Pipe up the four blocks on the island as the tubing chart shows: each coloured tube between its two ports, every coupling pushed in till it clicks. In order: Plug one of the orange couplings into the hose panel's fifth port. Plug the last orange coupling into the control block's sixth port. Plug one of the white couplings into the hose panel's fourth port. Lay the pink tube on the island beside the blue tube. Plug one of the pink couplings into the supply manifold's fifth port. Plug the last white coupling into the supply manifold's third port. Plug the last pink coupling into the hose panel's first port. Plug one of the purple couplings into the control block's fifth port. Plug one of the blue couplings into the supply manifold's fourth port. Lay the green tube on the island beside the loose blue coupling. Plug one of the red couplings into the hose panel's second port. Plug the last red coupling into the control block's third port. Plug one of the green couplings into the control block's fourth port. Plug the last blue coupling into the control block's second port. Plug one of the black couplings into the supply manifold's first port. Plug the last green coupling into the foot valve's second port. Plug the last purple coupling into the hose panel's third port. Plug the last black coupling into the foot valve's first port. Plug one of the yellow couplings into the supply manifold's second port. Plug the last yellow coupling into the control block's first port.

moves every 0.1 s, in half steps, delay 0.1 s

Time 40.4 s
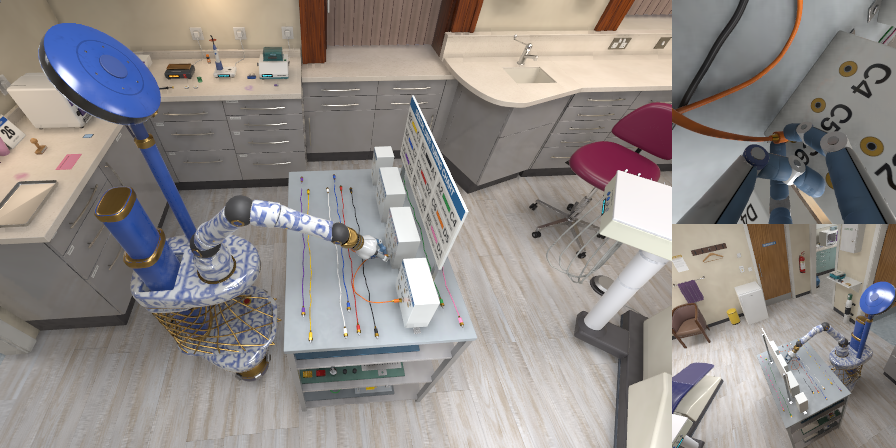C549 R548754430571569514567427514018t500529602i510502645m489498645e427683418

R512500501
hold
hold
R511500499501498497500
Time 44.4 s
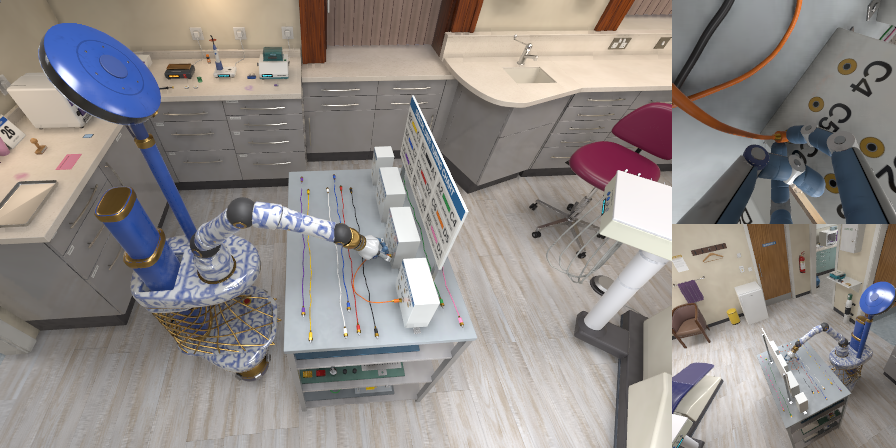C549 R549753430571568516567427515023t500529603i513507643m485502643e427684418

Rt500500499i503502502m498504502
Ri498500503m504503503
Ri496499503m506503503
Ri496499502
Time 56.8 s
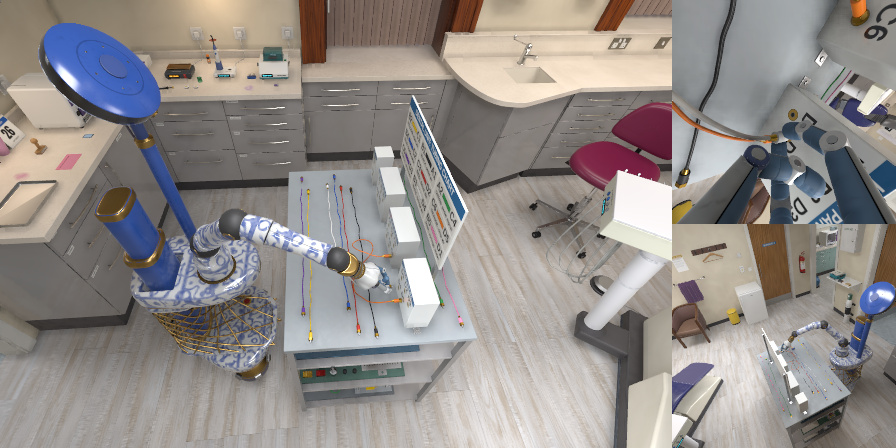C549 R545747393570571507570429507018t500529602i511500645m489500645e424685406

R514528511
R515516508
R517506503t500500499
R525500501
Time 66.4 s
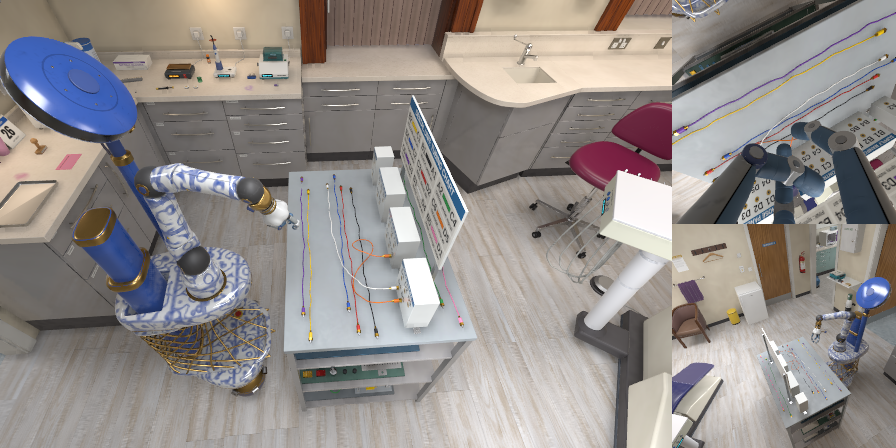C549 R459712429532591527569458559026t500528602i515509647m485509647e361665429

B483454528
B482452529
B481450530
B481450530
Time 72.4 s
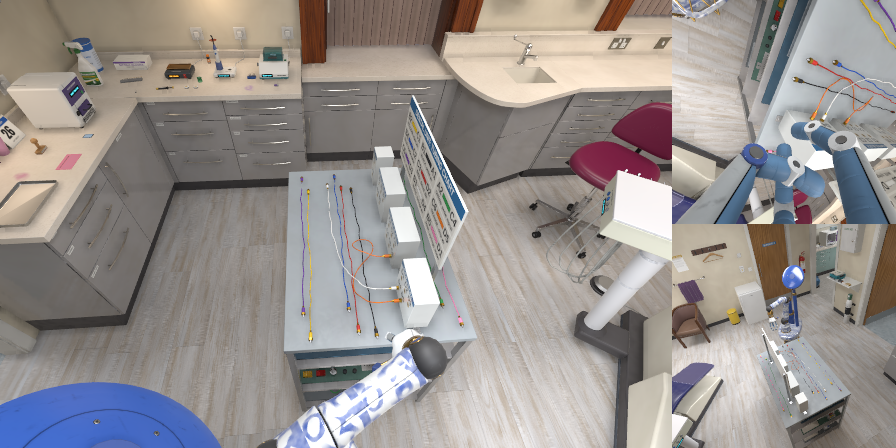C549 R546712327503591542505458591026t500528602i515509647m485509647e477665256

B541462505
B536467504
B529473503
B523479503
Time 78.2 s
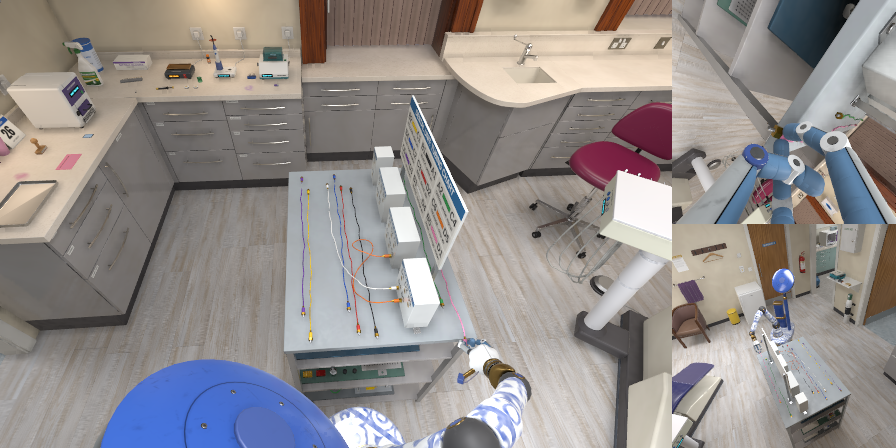C549 R607763346493571570493429570016t500528603i510502645m490502646e559670264

R501498462
R501498466
R499500480
hold
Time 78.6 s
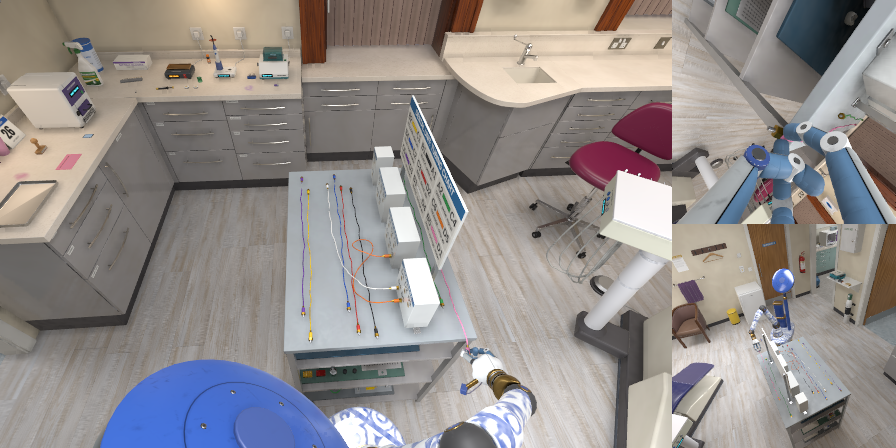C549 R608763339493571571493429570016t500528603i510502646m490502646e556669262

hold
Rt500500499i499501499m502500499
Ri510506499m490506499
hold
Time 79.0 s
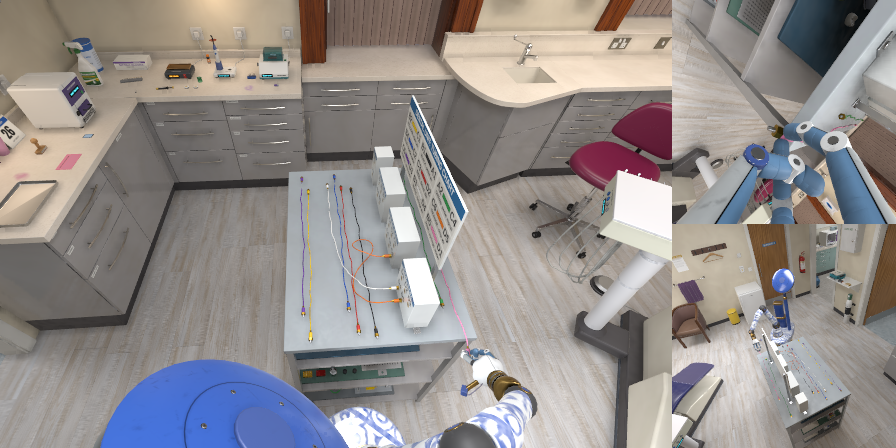C549 R608763338493571570493429570018t500528602i511503645m490503645e556669262

Ri509506500m490506500
Rt500500501i501503502m498503502
Ri497501502m502501502
Rt500500499m504500501
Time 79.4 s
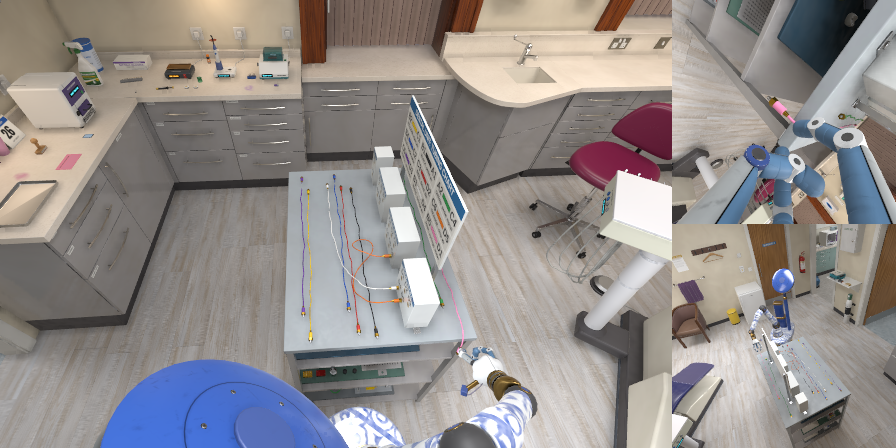C549 R608763338493571570493429570030t500528602i519509646m481509646e556669262

hold
Ri498500500
hold
Rt500500501
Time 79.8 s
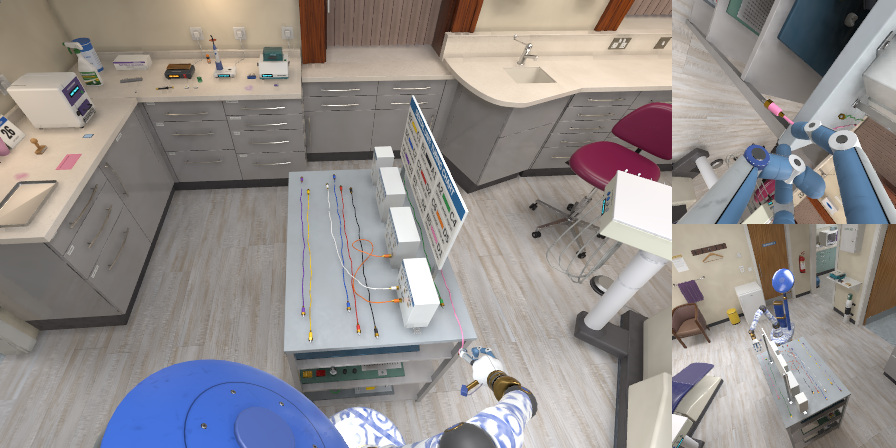C549 R608763338493571570493429570026t500528601i515509646m485508646e556669262

hold
hold
hold
hold
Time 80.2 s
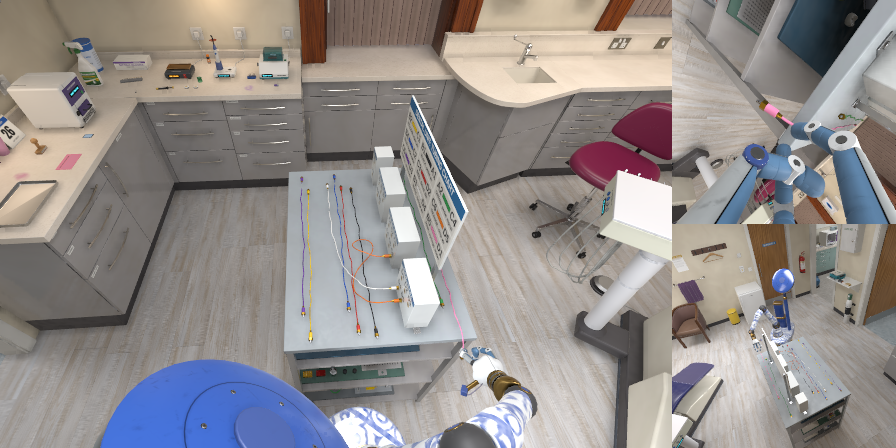C549 R608763338493571570493429570026t500528602i515509646m485508646e556669262

hold
hold
hold
hold
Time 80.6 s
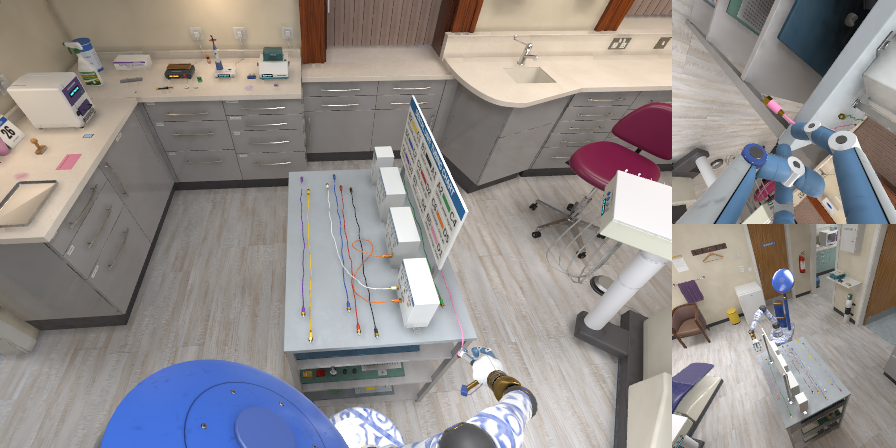C549 R608763338493571570493429570026t500528602i515509646m485508646e556669262

hold
hold
hold
hold
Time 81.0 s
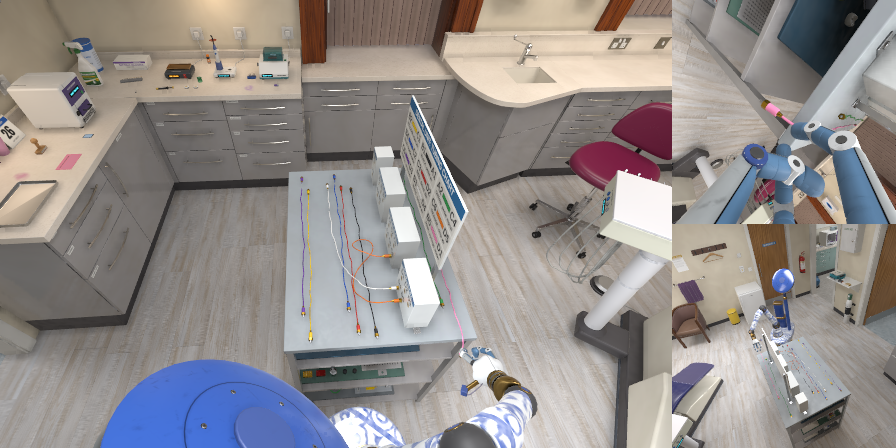C549 R608763338493571570493429570026t500528602i515509646m485508646e556669262

hold
hold
hold
hold
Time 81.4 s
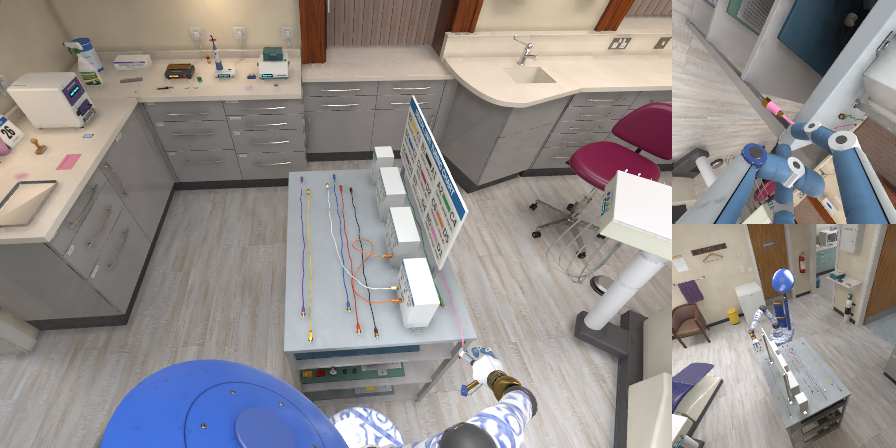C549 R608763338493571570493429570026t500528602i515509646m485508646e556669262

hold
hold
R502500486501504506500
R501500475503508514500
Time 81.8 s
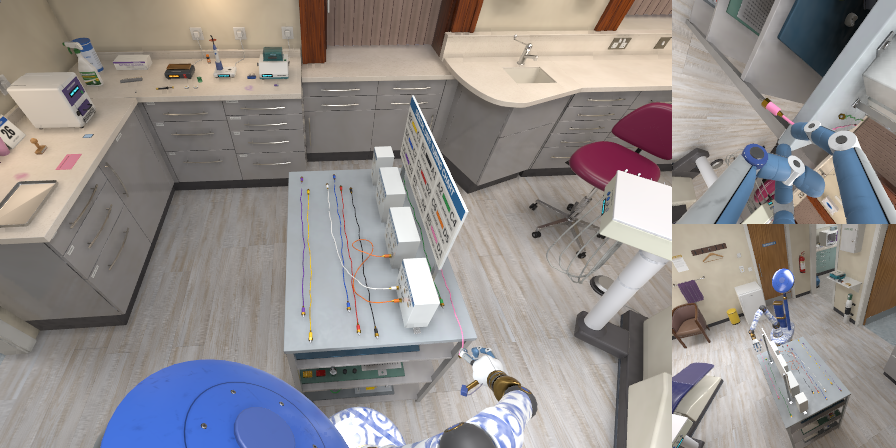C549 R608763337493570571495429570026t500528602i515509646m485508646e556669262

R502500477507512523500
R499502485508516530500
R501506488509518531500
R499508489511518532500
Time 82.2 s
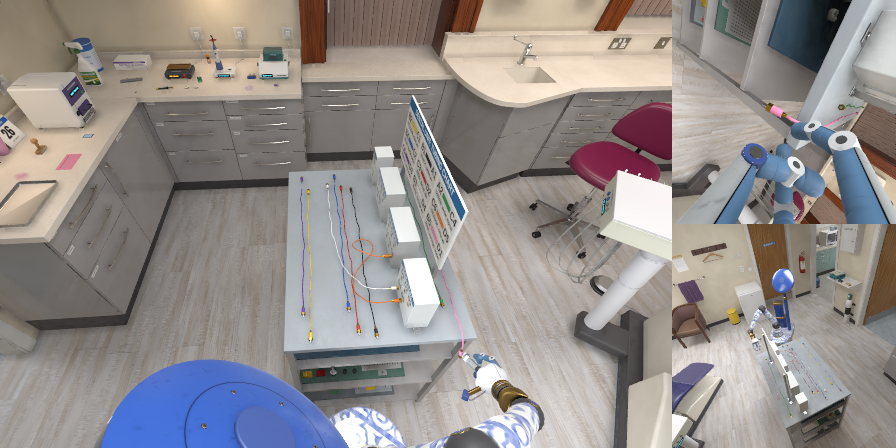C549 R608764334488565575517427566026t500528602i515509646m485508646e559671260

R500510491511518532500
R499512494511518532500
R498514496513518531500
R500514496514520529500
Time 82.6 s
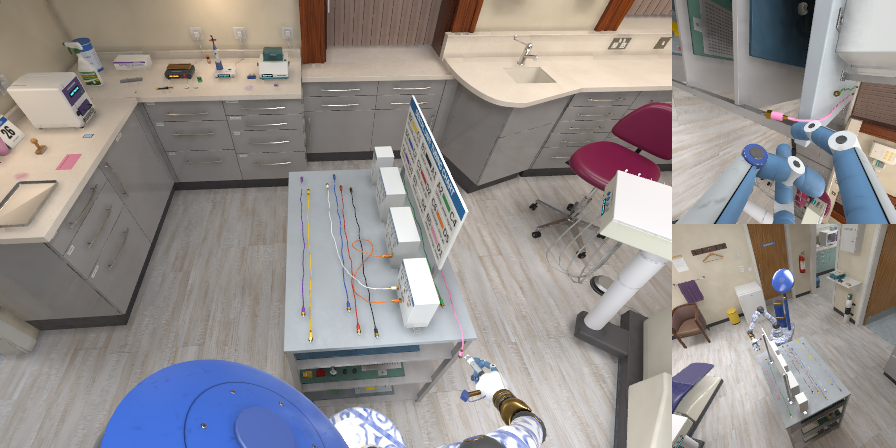C549 R607766332484555582543429556026t500528602i515509646m485508646e565674257

R498512496514518529500
R498512496515518531500
R498514496515518531500
R498514496516518528500
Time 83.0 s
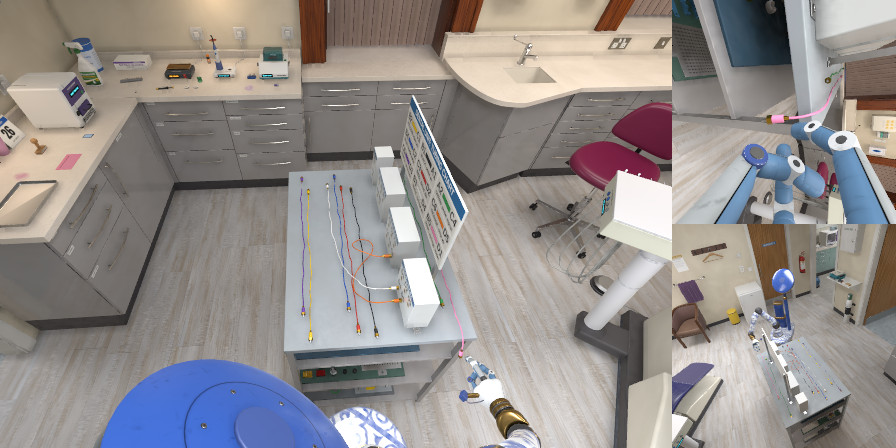C549 R607768332485544589562435543026t500528602i515509646m485508646e570677255

R498514496518520527500
R498512496518518527500
R497510499513514522500
R497508499511512517500
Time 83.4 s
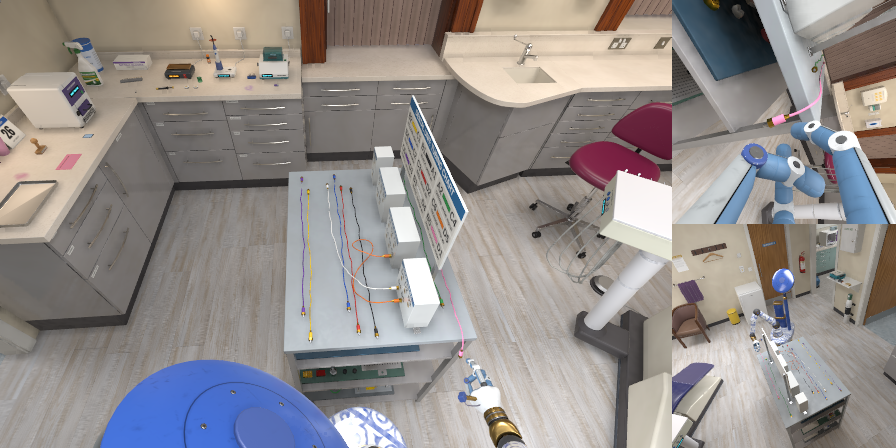C549 R607770332490530595579445526026t500528602i515509646m485508646e576682251

R499506498509510513500
R499504498507506510500
hold
hold
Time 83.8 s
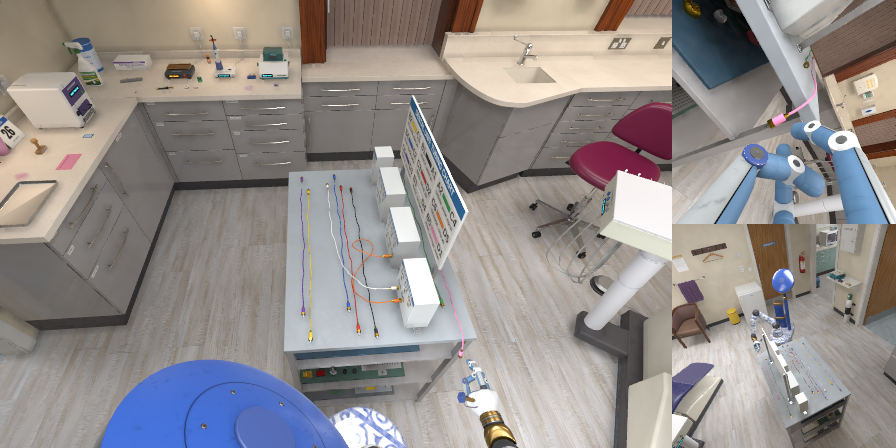C549 R607771331493524597585451518026t500528602i515509646m485508646e579685248

R500500500
hold
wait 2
Rt500489524i512507500m488508500
Rt500477533i517510503
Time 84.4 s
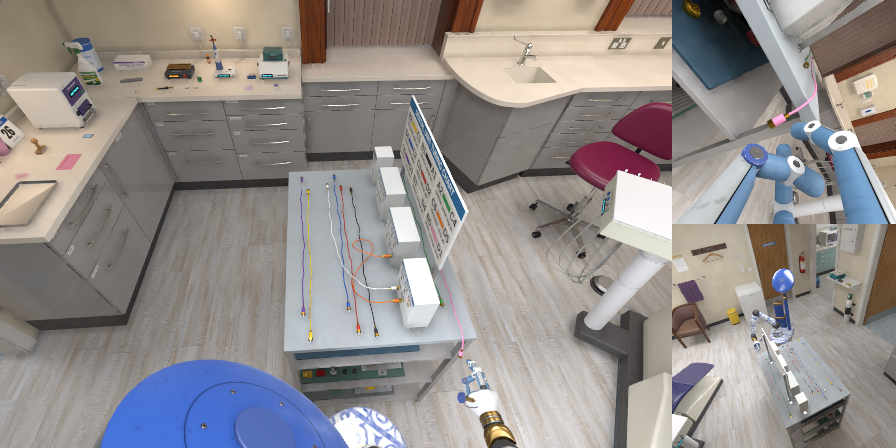C549 R607771331493524597585451518026t500528603i515509646m485508646e580685248

Rt500479526i523513505m489506500
Rt500480514i523513503m495503500
Rt500479509i523513500
Rt500480508i523513498
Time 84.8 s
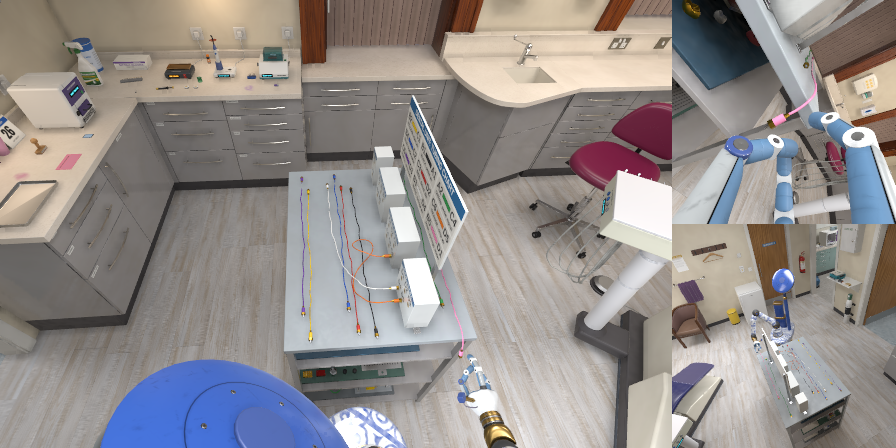C549 R607771331493524597585451518038t500502636i541523651m473516646e580685248

Rt500484503i521512496
Rt500485500i516510496
Ri510506497
Rt500491502
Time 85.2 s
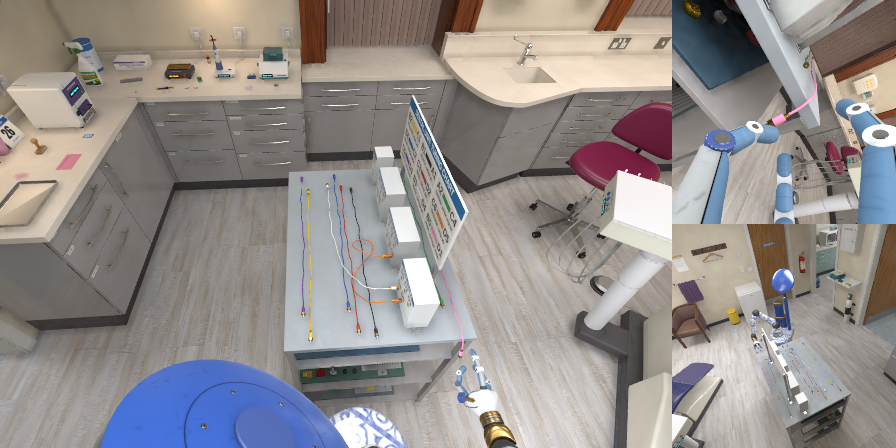C549 R607771331493524597585451518065t500483641i563536648m473516646e580685248

Rt500489506
hold
R500502504
R498508519
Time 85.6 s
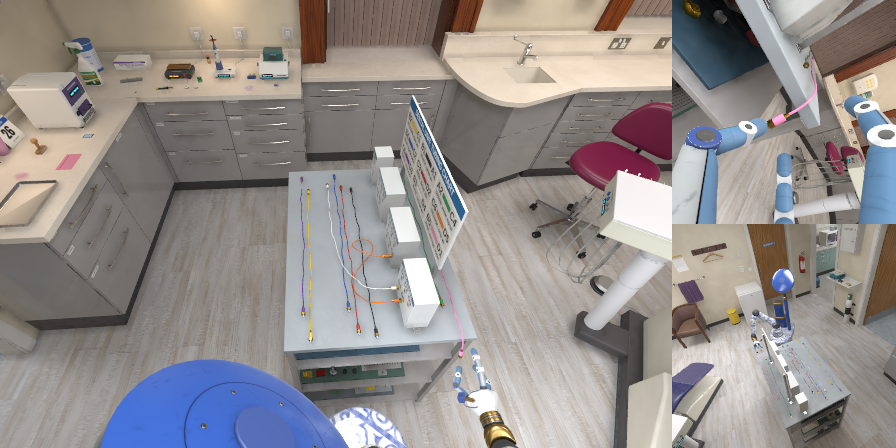C549 R607771331493524597585451518077t500469646i567539646m473516646e580685248

R495514536
R495516545501502502500
R495512545
R495508540500500500500
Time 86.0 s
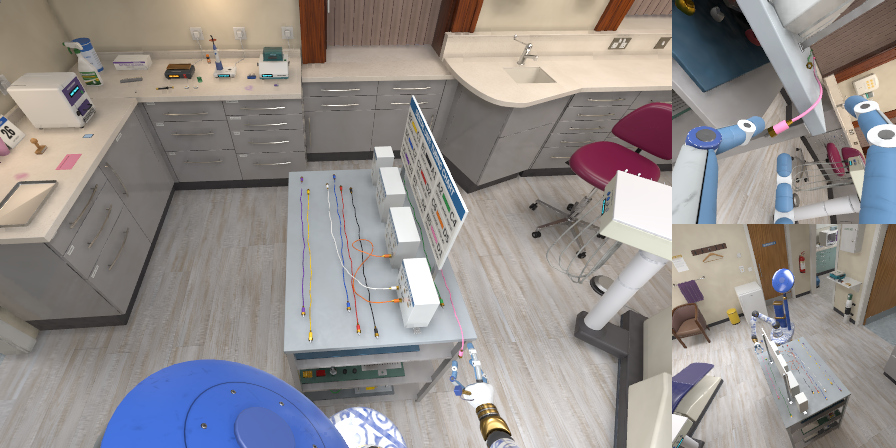C549 R606774338493523597586451518079t500468646i567539646m473516646e583687251

R495502536
R499500534
R497500530
R498500519
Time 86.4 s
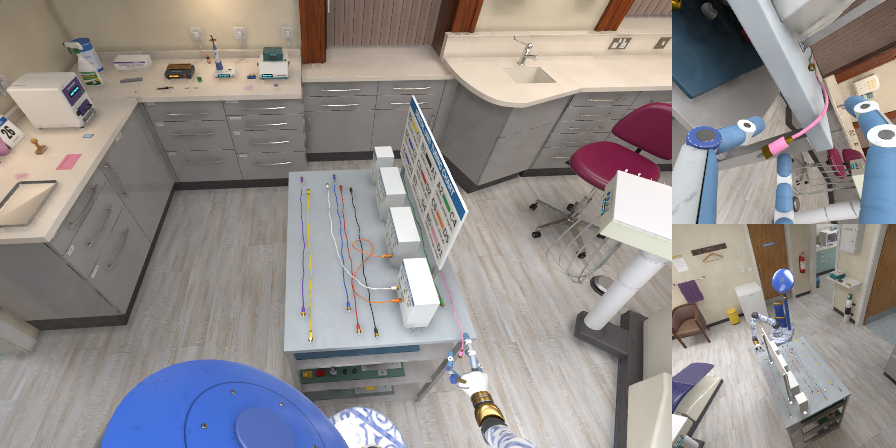C549 R605775346493523597585451518079t500468646i567539646m473516646e585689254

hold
hold
hold
Rt500516501m509494502
Rt500514502
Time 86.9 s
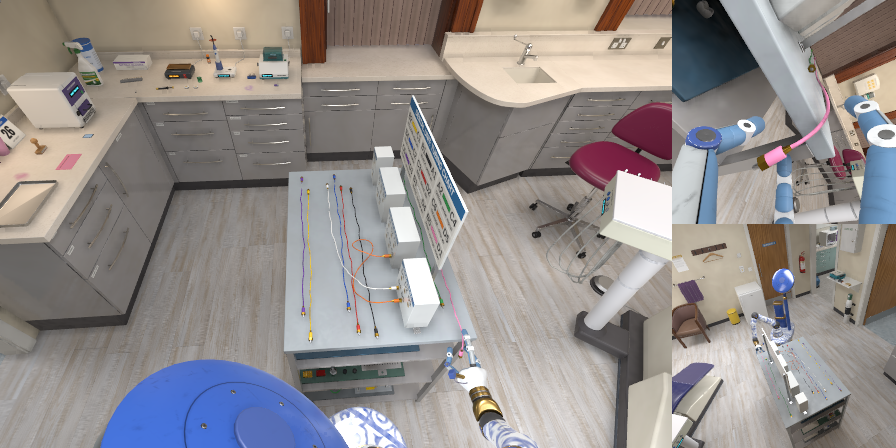C549 R605775348493523597586451518079t500468646i567539646m473516646e585689256

Rt500516501m509494502
Rt500513499m512493500
Rm513493498
hold
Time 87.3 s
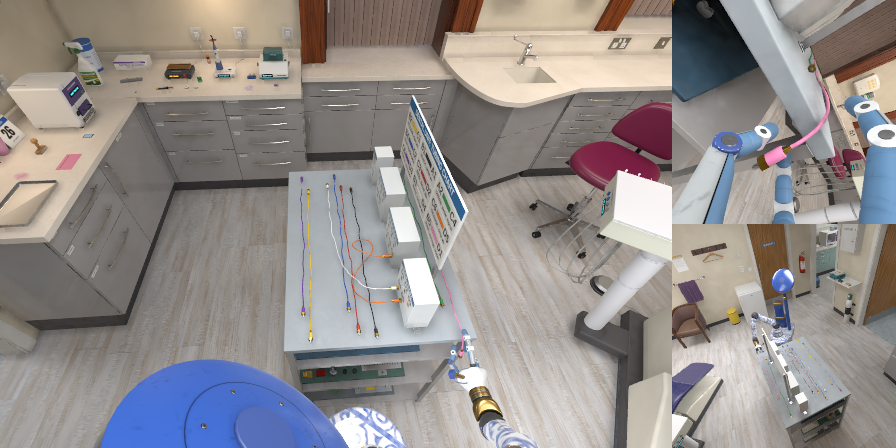C549 R605775348493523597586451518058t500487648i567539646m483510649e585689256

hold
hold
hold
R502488495
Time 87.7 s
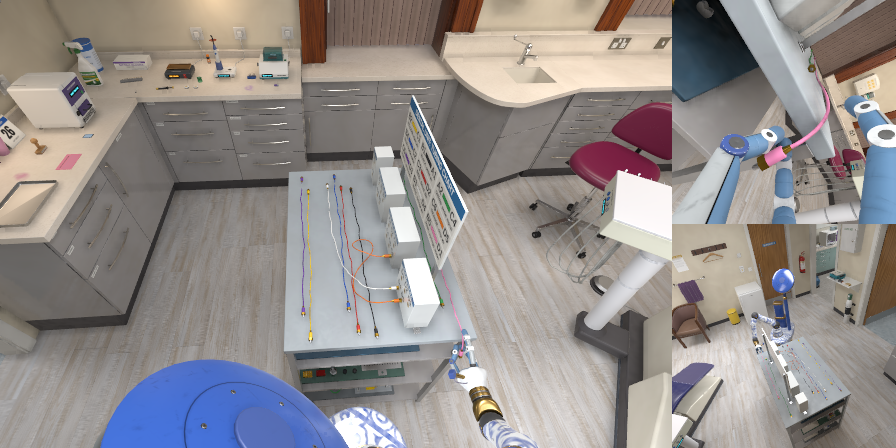C549 R605775348493523597586451518047t500492647i567539646m492505647e585689256

R502478490
R500472491
R500470496
R500470500e479482493
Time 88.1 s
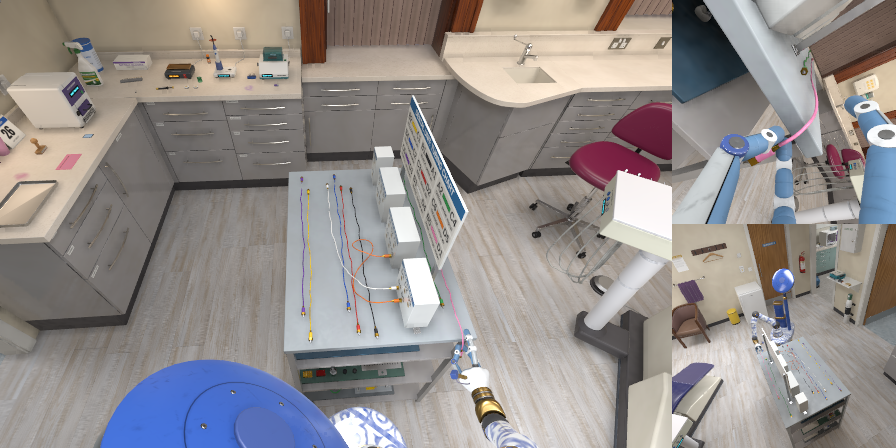C549 R605770347493524597586452518047t500492647i567539646m492505647e582686255

R500470500
R500470500
R500472500
R500482500
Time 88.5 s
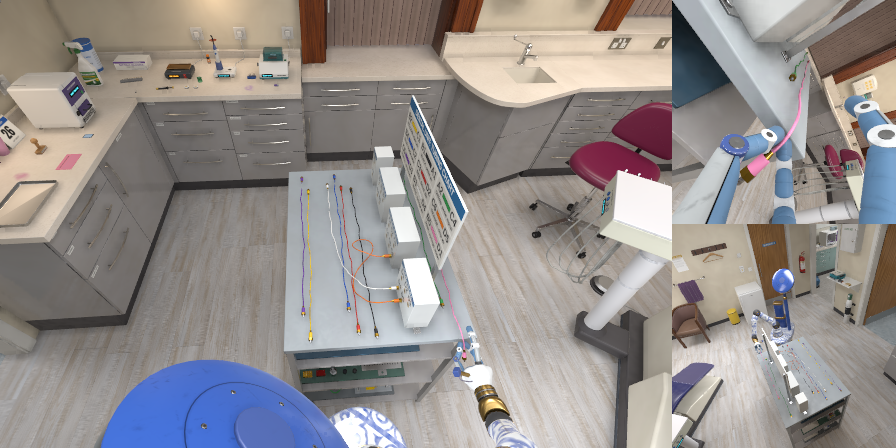C549 R605764347493524597586451518047t500492647i567539646m492504647e578682254

hold
hold
hold
hold
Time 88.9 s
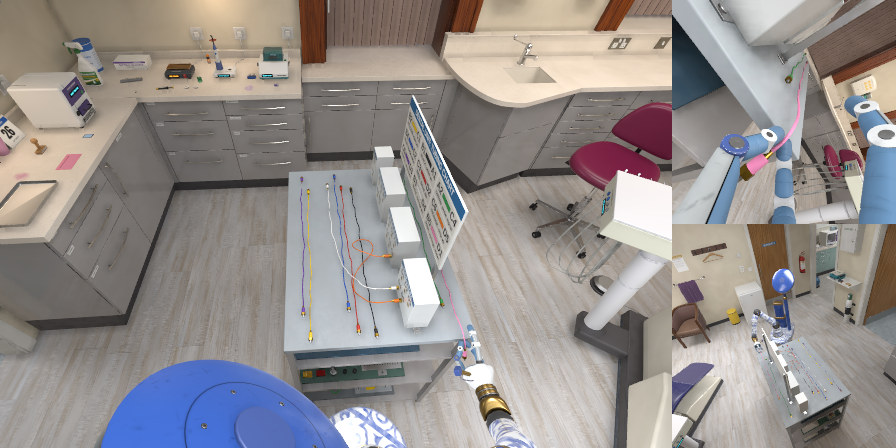C549 R605763347493523597586451518047t500492647i567539646m492504647e576681255

hold
hold
hold
hold
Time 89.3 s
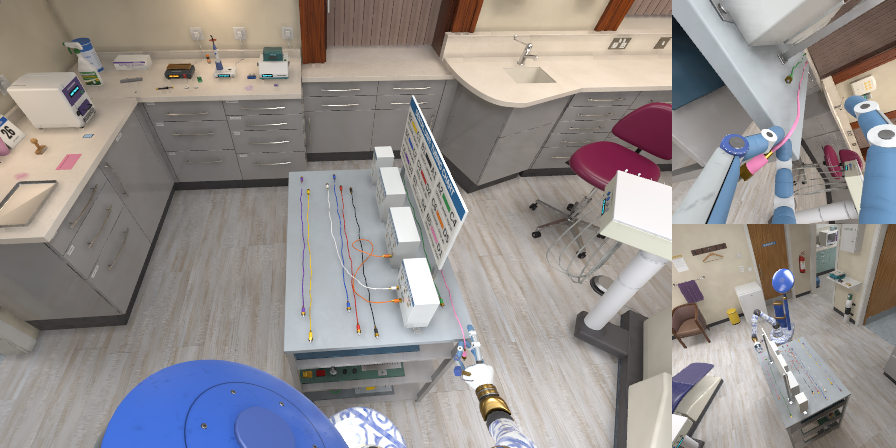C549 R605763347493523597586451518047t500492647i567539646m492504647e576681255

hold
hold
hold
hold
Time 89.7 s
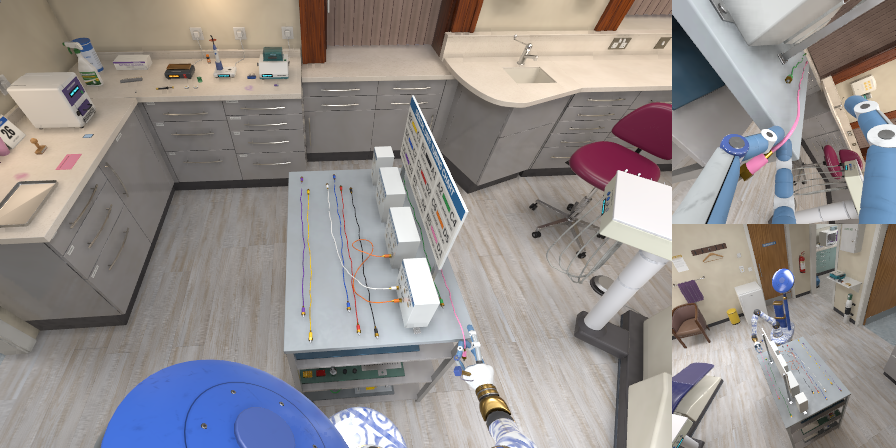C549 R605763347493523597586451518047t500492647i567539646m492504647e576681255

hold
hold
hold
hold
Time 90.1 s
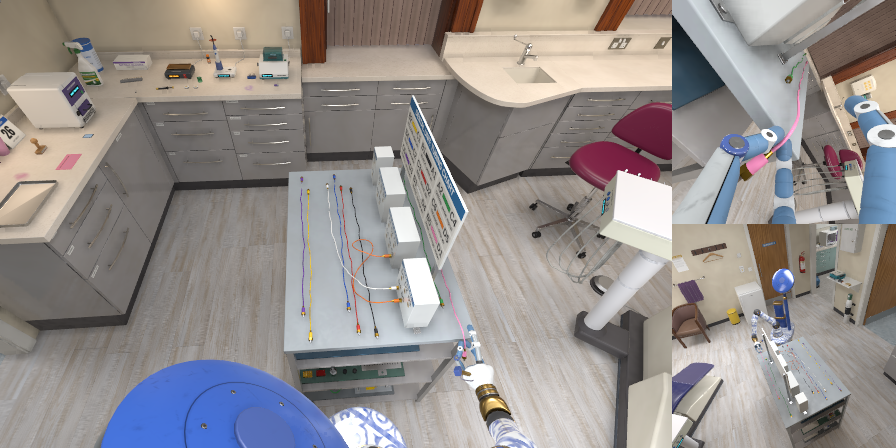C549 R605763347493523597586451518047t500492647i567539646m492504647e576681255

hold
hold
hold
hold
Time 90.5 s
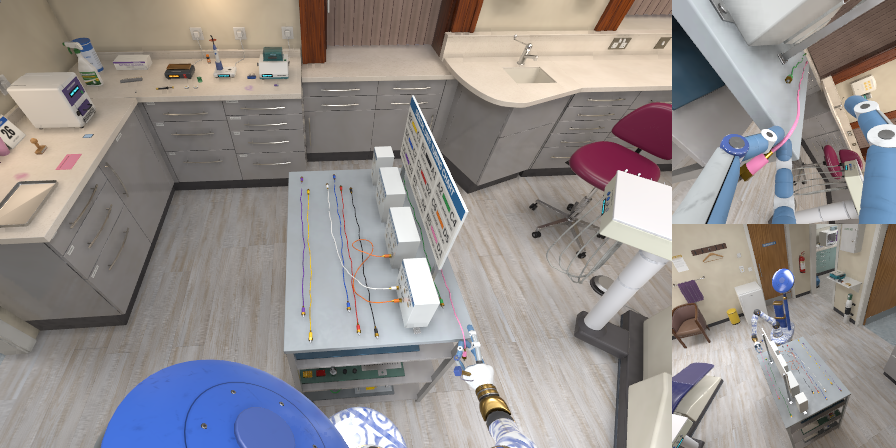C549 R605763347493523597586451518047t500492647i567539646m492504647e576681255

hold
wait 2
Ri491495501
Ri477487505
Ri477486504
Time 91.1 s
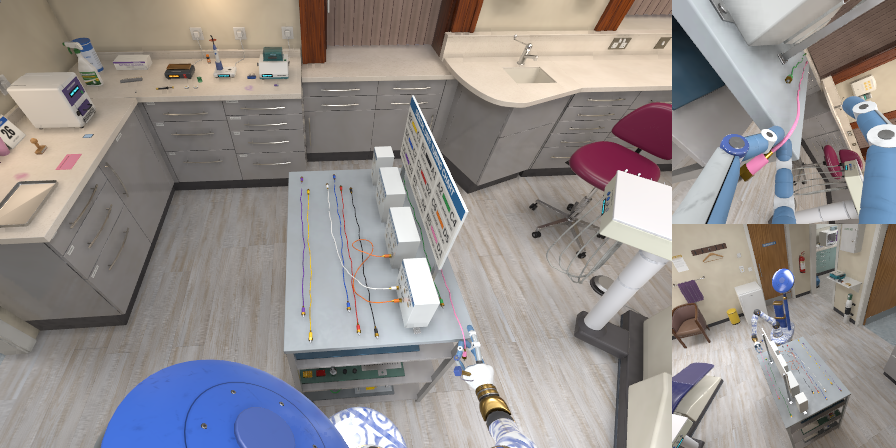C549 R605763347493523597586451518044t500492647i563536647m492504647e576681255

Ri481488503
Ri482489501
Ri483490501
Ri483491500
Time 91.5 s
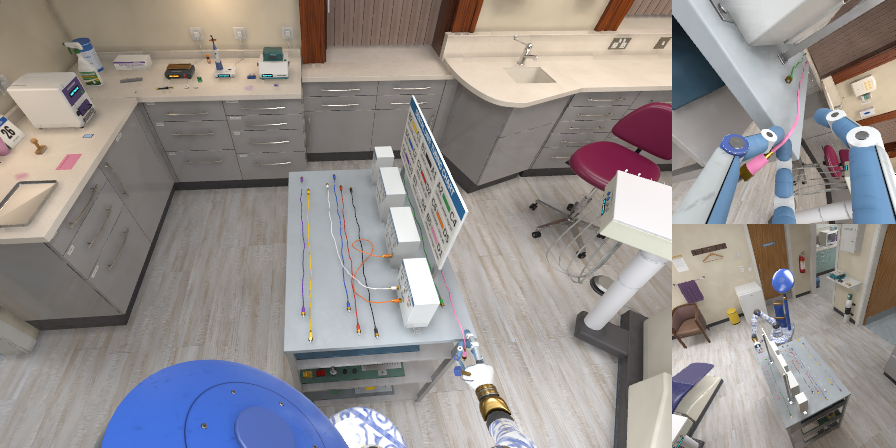C549 R605763347493523597586451518022t500492647i535520651m492504647e576681255

Ri483491499
Ri483490497
Ri483490496
Ri487492496
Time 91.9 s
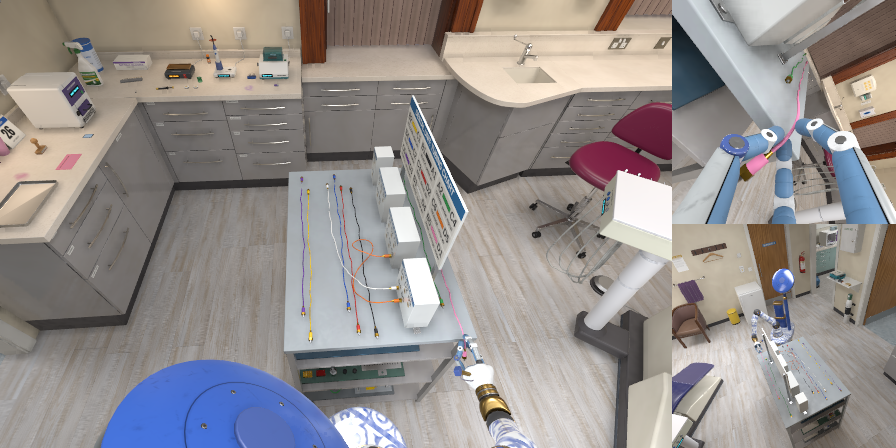C549 R605763347493523597586451518009t500492647i517510650m492504647e576681255

hold
hold
hold
hold
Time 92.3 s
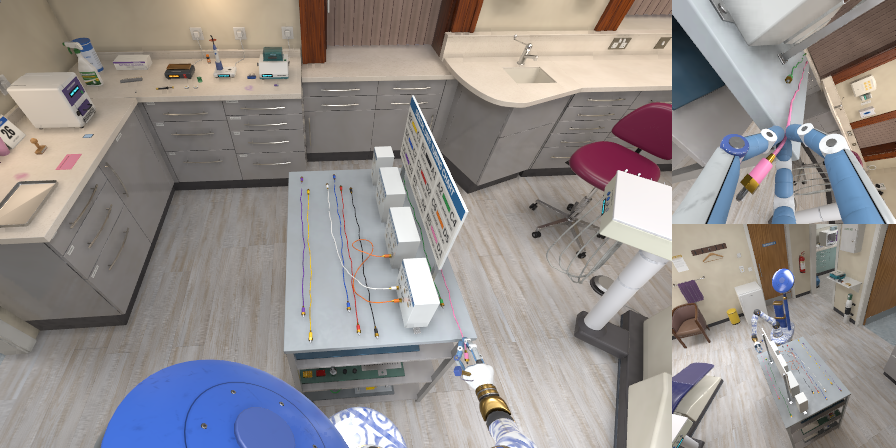C549 R605763347493523597586451518003t500492647i510505648m492504647e576681255

hold
hold
hold
hold
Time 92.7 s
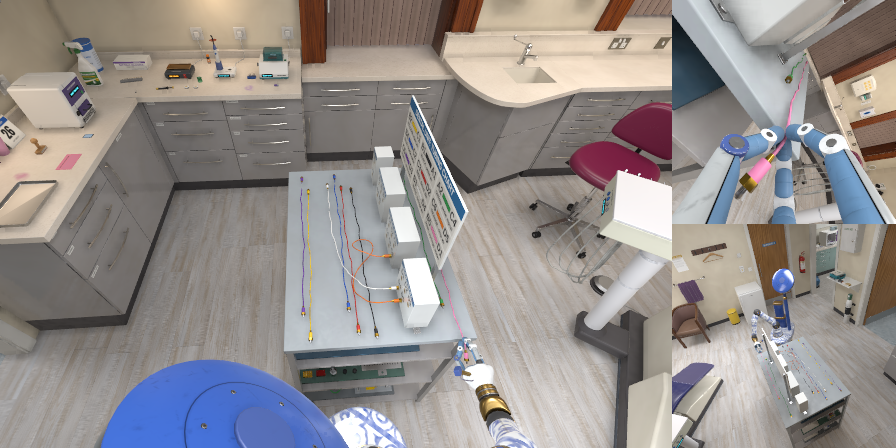C549 R605763347493523597586451518003t500492647i510505648m492504647e576681255

hold
hold
hold
R500470496
R500442491502500499500
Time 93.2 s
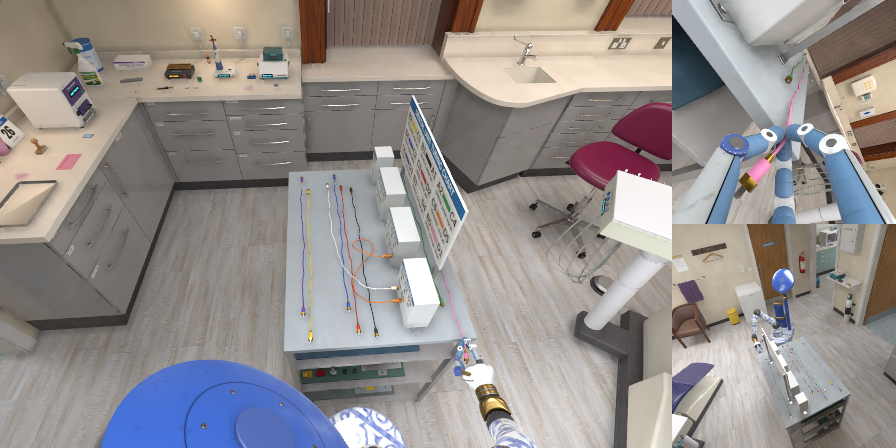C549 R605762347493523597586452518003t500492647i510505648m492504647e576681255

R499424489
R503414487503500501500
R501410488503500501500
R501410488504500500500
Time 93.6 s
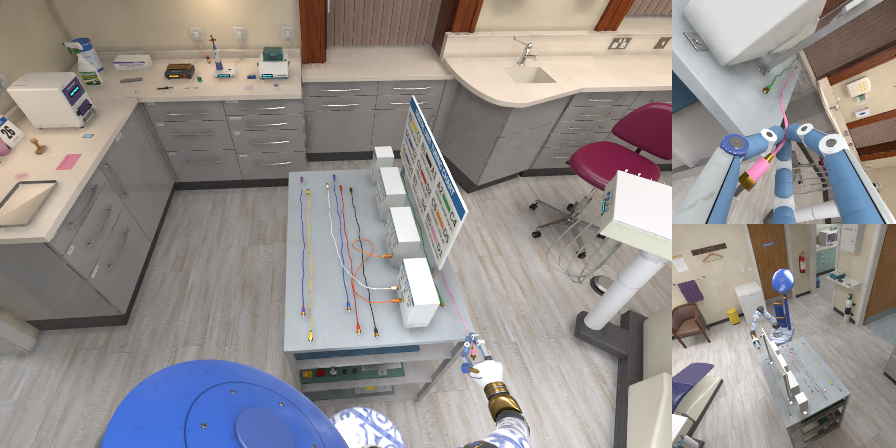C549 R606745344493523597586451517003t500491647i509505648m492504647e563673256

R501410488
R501410488
R501410488504500500500
R500410487
